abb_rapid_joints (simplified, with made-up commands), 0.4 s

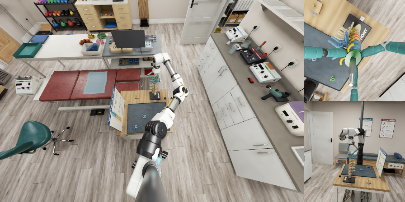R joints -51 68 77 71 -111 106 -67, 220 -782 1134, 3 1 -100, -91 -42 -3, 31, tips 0 -22 167, 19 10 167, -20 11 167. Torso joints 523. Base. Head -69 61. Camera -6 -75 2030, 17 -44 -88, -94 -35 0
MoveAbsJ [-50.9,68.0,77.1,71.1,-110.5,106.2,-66.8], v10, fine, tool0;
g_MoveTo 31.4;
Set_thumb [0.0,-22.4,166.8];
Set_index [18.7,10.5,167.2];
Set_middle [-19.7,11.0,167.5];
Set_torso [523.3];
Set_base [0.0,0.0,0.0];
Set_head [-69.2,61.4];

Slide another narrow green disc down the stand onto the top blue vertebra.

MoveAbsJ [-50.9,68.1,77.0,71.1,-110.5,106.2,-66.8], v10, fine, tool0;
g_MoveTo 45.6;
Set_thumb [0.0,-29.1,166.8];
Set_index [25.1,13.8,167.1];
Set_middle [-25.2,14.4,167.5];
Set_base [0.2,0.0,0.0];
